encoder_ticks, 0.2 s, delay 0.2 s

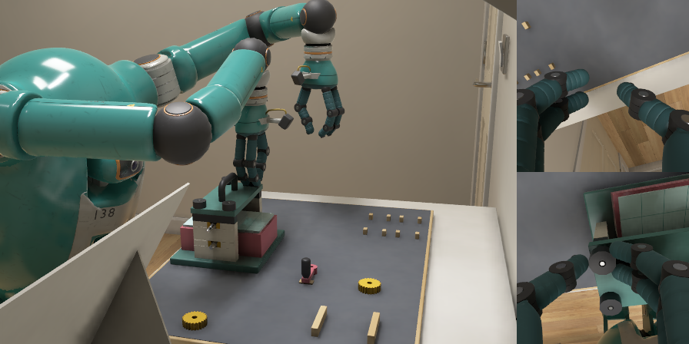R joints 112 13 -57 90 85 -107 -172, 374 139 941, 0 0 -100, 4 -100 0, 19, tips 0 -22 145, 12 14 147, -12 16 147. L joints 120 94 -77 112 -70 96 -152, 442 317 1008, 0 0 -100, -95 31 0, 25, tips 0 22 146, 12 -20 147, -12 -21 147. Torso joints 401. Base. Camera 898 -932 1285, -42 87 -27, 90 43 -2
3321,2192,1398,3077,3018,826,86,19,0,-22,145,12,14,147,-12,16,147,3409,3119,1170,3328,1252,3136,322,25,0,22,146,12,-20,147,-12,-21,147,401,0,0,2048

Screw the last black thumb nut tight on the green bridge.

3321,2192,1398,3077,3018,827,86,0,0,10,129,12,-12,134,-12,-10,134,3409,3119,1170,3328,1252,3136,322,25,0,22,146,12,-20,147,-12,-21,147,401,0,0,2048
